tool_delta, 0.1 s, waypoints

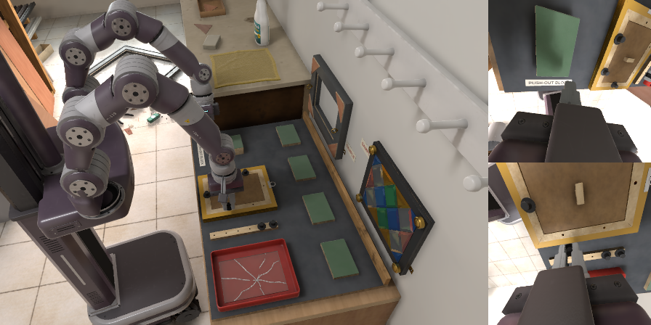R -91 840 665, 0 100 -1, 98 0 18, 13. L -164 814 950, 5 95 -32, 17 -33 -93, 0. Base. Camera 923, -4 71 71, 100 5 0

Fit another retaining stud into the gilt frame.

R515487513500501501487 L500500500500500499500 B500501500
